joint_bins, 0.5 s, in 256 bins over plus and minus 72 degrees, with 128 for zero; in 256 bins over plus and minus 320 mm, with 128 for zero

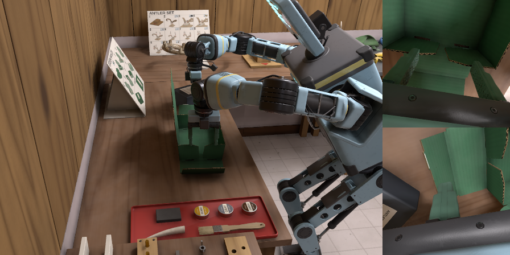R joints 127 39 -88 87 -79 90 -134, 575 -194 106, -3 16 -99, -4 99 16, 0. L joints 148 29 -120 93 -67 73 -34, 552 162 86, -1 -1 -100, -100 -2 1, 81. Torso joints 322. Base. Camera 608 1321 791, -1 -87 -49, -100 1 1

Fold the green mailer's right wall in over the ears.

116 139 127 128 129 113 114 0 128 128 128 128 128 128 128 189 128 128 128 128
